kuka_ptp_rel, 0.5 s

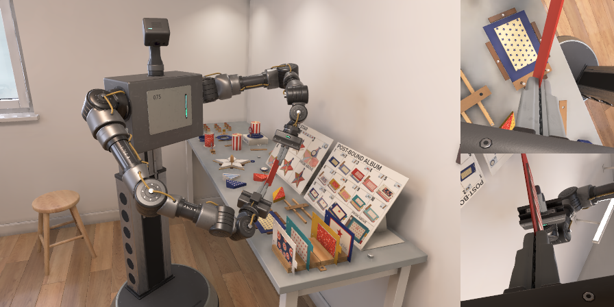R joints 50 7 -70 54 -25 65 53, 523 108 196, -23 91 34, -91 -32 24, 1. L joints 107 53 -114 110 -55 24 -96, 480 260 236, -7 -47 -88, -92 -32 24, 0. Torso joints 792. Base. Camera 1176 -818 731, -63 70 -34, 74 67 1

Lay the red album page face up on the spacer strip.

R: GRIP(0.0)
L: PTP_REL {A1 -0.04, A2 -0.03, A3 -0.01, A4 -0.11, A5 -0.03, A6 0.06, A7 0.06}
L: GRIP(30.4)
